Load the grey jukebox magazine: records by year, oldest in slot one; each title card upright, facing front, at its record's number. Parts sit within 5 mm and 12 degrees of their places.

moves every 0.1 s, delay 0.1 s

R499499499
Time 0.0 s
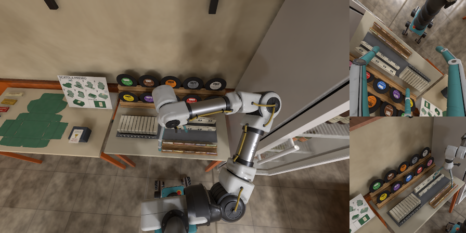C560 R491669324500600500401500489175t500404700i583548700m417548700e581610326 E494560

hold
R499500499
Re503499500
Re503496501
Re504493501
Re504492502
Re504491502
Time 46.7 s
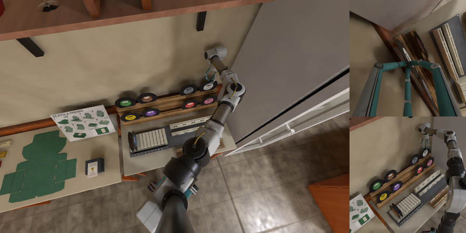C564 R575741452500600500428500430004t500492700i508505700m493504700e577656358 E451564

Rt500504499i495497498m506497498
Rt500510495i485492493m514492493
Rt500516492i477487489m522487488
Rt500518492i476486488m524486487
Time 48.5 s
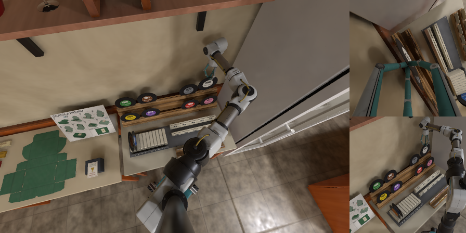C564 R566720441501600501428501430000t500496698i506504699m496502699e587650350 E451564

R444504445
R443506446499498501500
R442507446499495501500
R441508448499492501500
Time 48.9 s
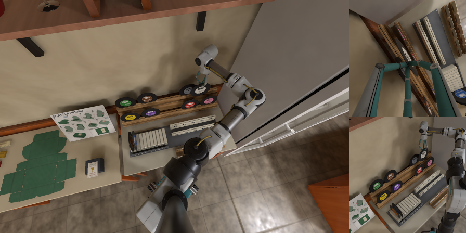C564 R549721425501600501428501430000t500496698i506504699m496502699e594648343 E451564

R441508449499487501500e499504502
R441509450499483500500
R440509451499479500500
R439509451500476500500
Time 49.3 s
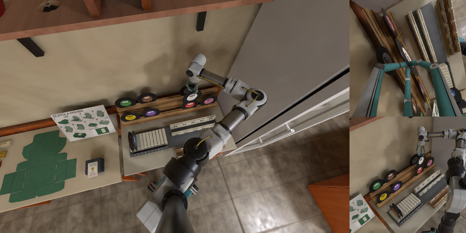C564 R531724410501600500437501422000t500496698i506504699m496502699e594648343 E451564

R439510451500474500500
R439510452500474500500
R439510452499474500500
R439510453499474500500
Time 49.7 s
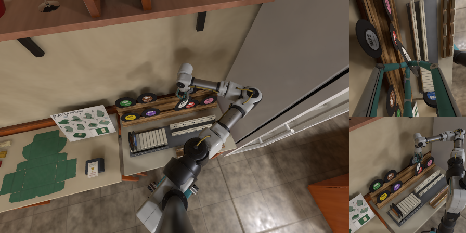C564 R510728394501600501462501407000t500496698i506504699m496502699e588651349 E451564

R438510454499473500500
R438510455499473500500
R437511455499473500500
R437511455499474500500
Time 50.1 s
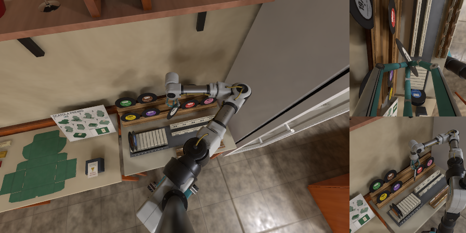C564 R494731381502600500486501401000t500496698i506504699m496502699e580654356 E451564

R437511455500474500500
R437512455500474500500
R437512456500473500500e438518526
R437513456499473500500e435517523
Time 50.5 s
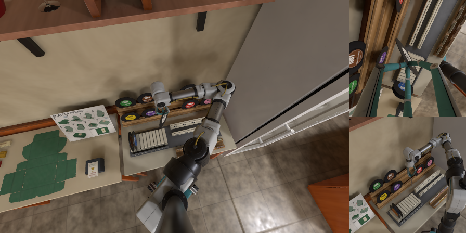C564 R474735368502600501514500401000t500496698i506504699m496502699e564660366 E451564

R437513458499474500500e433517519
R437513458499474500500
R437515458500474500500
R437517458500475500500
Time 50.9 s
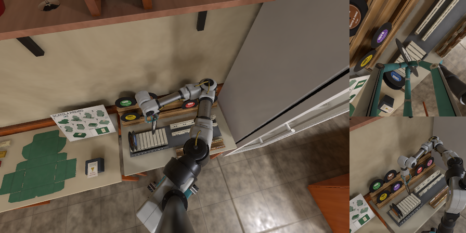C564 R455739355503600500542499409000t500496698i506504699m496502699e543665373 E451564

R437519459500478500500
R438521461500482500500
R443524464500487500500
R450526469500491500500
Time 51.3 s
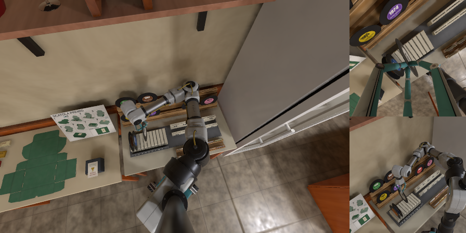C564 R436745343503600501563498422000t500496698i506504699m496502699e519672374 E451564

R464525477500494501500
R477522485
R489517491
R496512496
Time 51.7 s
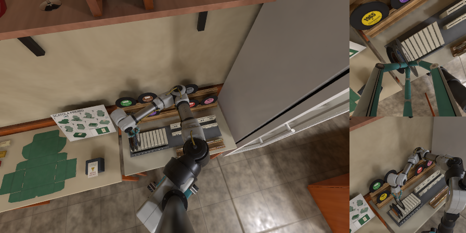C564 R424753336504600501569498428000t500496698i506504699m496502699e505678371 E451564

R499508497
R500506498
R500504498
hold
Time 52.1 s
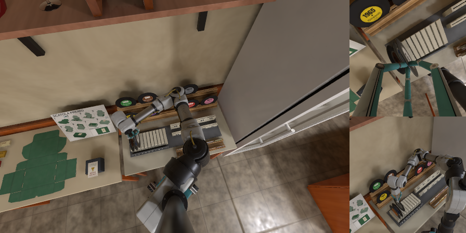C564 R423756335503600501569499428000t500496698i506504699m496502699e504680371 E451564

R500501499
hold
hold
hold
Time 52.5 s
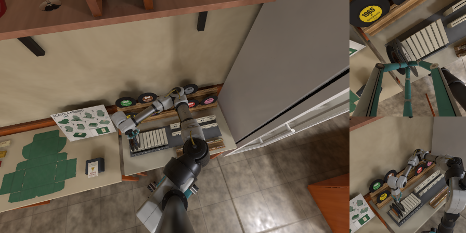C564 R422757335503600501569499428000t500496698i506504699m496502699e504681370 E451564

hold
R500499498500500499500
R500500498500500500500
R499501497500501501500
R499503497500501502500
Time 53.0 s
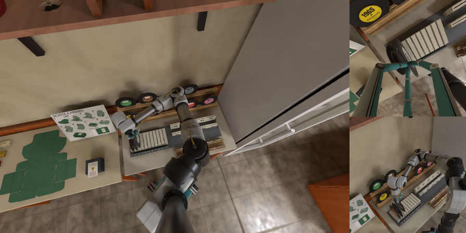C564 R422758335503600501569498428000t500496698i506504699m496502699e504681370 E451564

R499503497500501502500
R499504498
R499504498
R500507498
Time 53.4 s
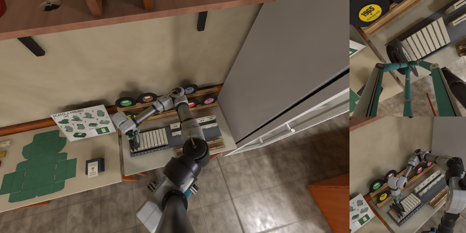C564 R422759335501600501569499427000t500496698i506504699m496502699e505681370 E451564

R500510498
R501516498e503505499
R500522499e503508498
R500526499e503508498
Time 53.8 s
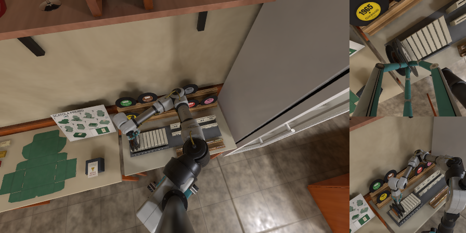C564 R422762335501600500569499427000t500496698i506504699m496502699e505683370 E451564

R500528499e503511497
R500526498
R500520498
R500513498
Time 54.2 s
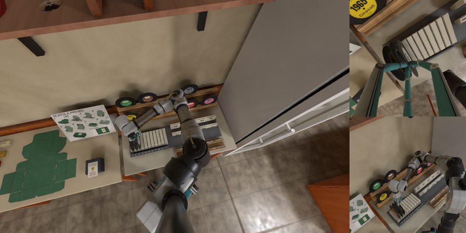C564 R422770335501600500569499427000t500496698i506504699m496502699e505686369 E451564

hold
hold
hold
hold
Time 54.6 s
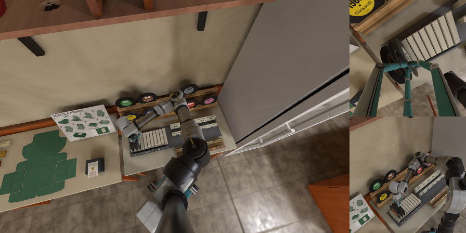C564 R422774335501600501569500427000t500496698i506504699m496502699e505688368 E451564

hold
R501500499
R501501499
hold
R501501499
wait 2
R501500499t500513494i480489490m520489489
Rt500501498i493496496m506497495
R500499499t500487501i508505500m490506500
R500497499t500483502i513508501m485509501
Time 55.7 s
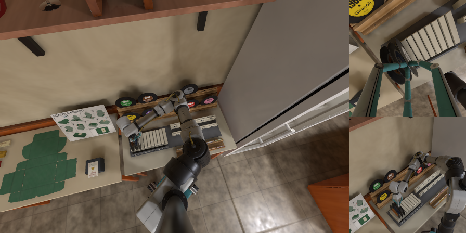C564 R422774335501600500569500427000t500494698i507504698m495502698e505688368 E451564

R500490499t500485502i514508502m484510502
R499481499500501500500i507504501m492505501
R498467504500503500500t500499500m498501500
R495458509500506500500i499500500
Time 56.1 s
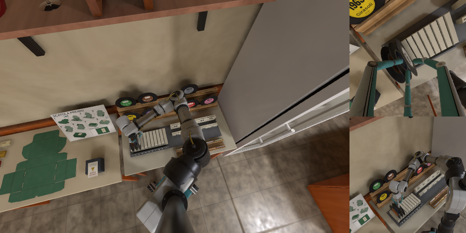C564 R422771335501600500568499427034t500477700i520512700m480512700e505687369 E451564

R492459518500512500500
R489468524500518500500
R488479528500523500500
R488486527500525500500
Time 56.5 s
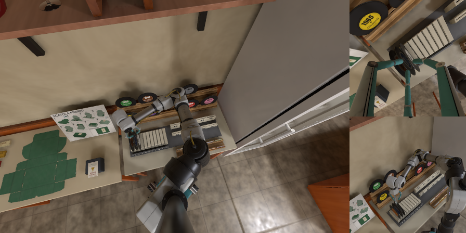C564 R419760341501600500558500419032t500477700i520512700m480512700e505682370 E451564

R488490527500526500500
R489492526501526500500
R489494526501526500500
R489495525501526500500
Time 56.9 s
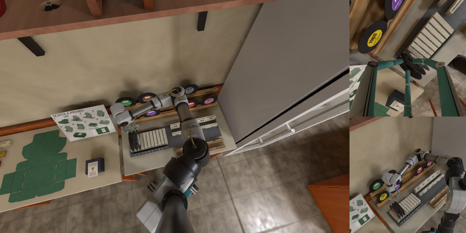C564 R416757349501600500534499406032t500477700i520512700m480512700e504680370 E451564

R488496525500526501500
R488496525500526501500
R488496526500526501500
R489497526501526500500e493497499
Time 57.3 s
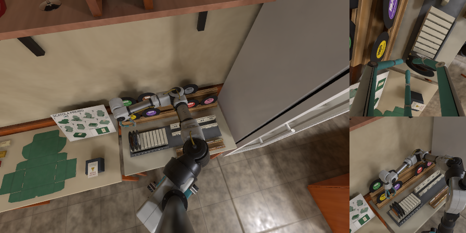C564 R412756358501600499507499400032t500477700i520512700m480512700e503680370 E451564

R489497526501526500500
R488498526501526500500
R488498525500526500500
R488499525500526500500
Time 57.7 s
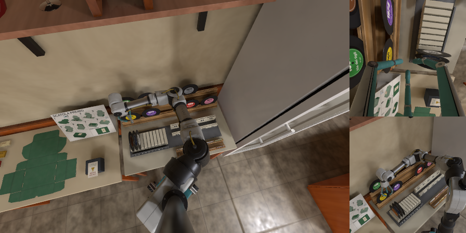C564 R409756366501600500479500402032t500477700i520512700m480512700e500680370 E451564

R489499526501526500500
R489500526501526500500
R489501526501526501500
R488503527501526501500
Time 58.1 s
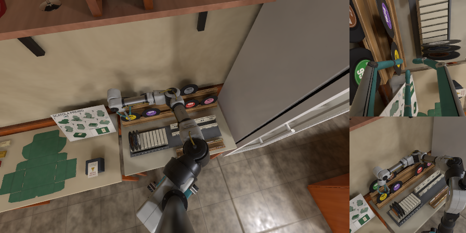C564 R405756374501600500453500412032t500477700i519512700m480512700e497680368 E451564

R488507529500524501500
R487512529500521500500
R490515524500515500500
R493516516501509500500
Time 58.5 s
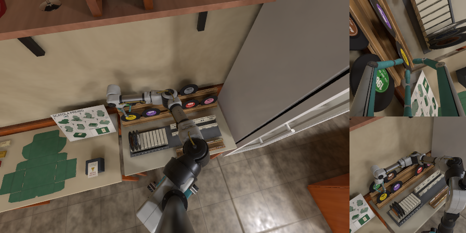C564 R401759384500600499432499427032t500477700i519512700m480512700e492681367 E451564

R497512508501505500500
hold
hold
hold
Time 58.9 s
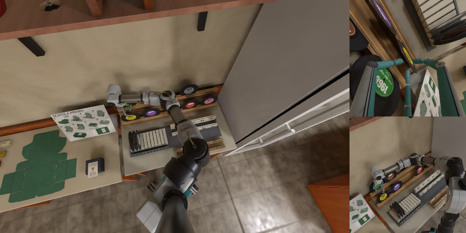C564 R400763387500600499428500431032t500477700i519512700m480512700e489682365 E451564

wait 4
R500498498
hold
hold
R500503498t500506500i496497500m504497500
R499509498
R500515498t500506500i496497500m504498500
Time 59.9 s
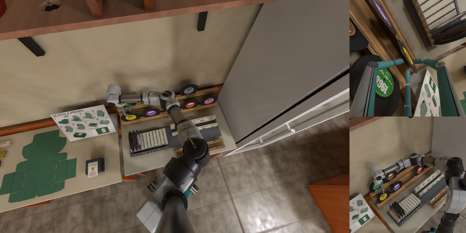C564 R400763387500600500428500431030t500479700i518511700m481511700e489683365 E451564

R499517498t500506500i495497500m505498500
R500515498t500506500m505498500
R500511498t500506500i495497500m504497500e498502498
Rt500506500i495497500m504497500
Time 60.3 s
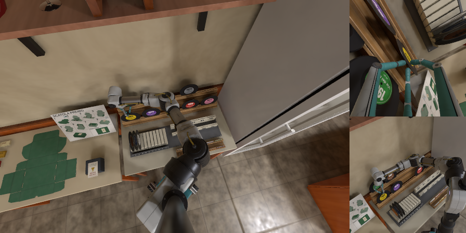C564 R399768387500600500428500431014t500488700i512507700m487508700e488685364 E451564

R500502498t500506500i495497500m504497500
Rt500505500i495497500m505498500
Rt500501500i499500500m505498500
Ri500500499m505497500
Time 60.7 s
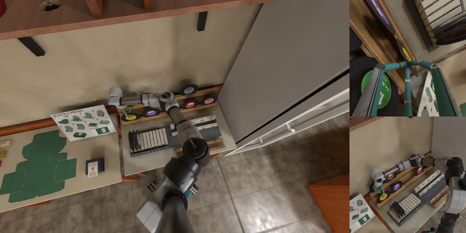C564 R399769387500600500428500431002t500495700i508505700m492504700e488685364 E451564

Rt500505498i494496497m504498498
Rt500513495i485491494m512493494
Rt500519492i477486489m520488489
Rt500520491i474485488m523486488
R500498499i475485488
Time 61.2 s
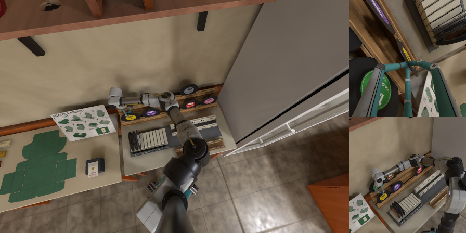C564 R399770387500600500428500431000t500496699i507504699m495503699e488685364 E451564

R500497499
R500494499
R500487498
R501477498
R501461498
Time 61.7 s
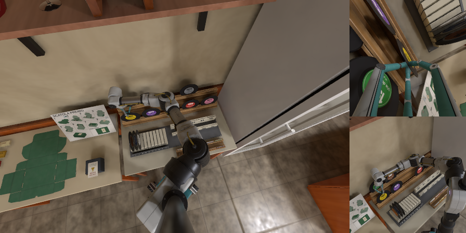C564 R399768387500600500428500431000t500497699i506504699m496503699e488684364 E451564

R502447497500499500500
R505435492500495500500
R509431484500491500500
R514434476500485500500i476484488e517473513
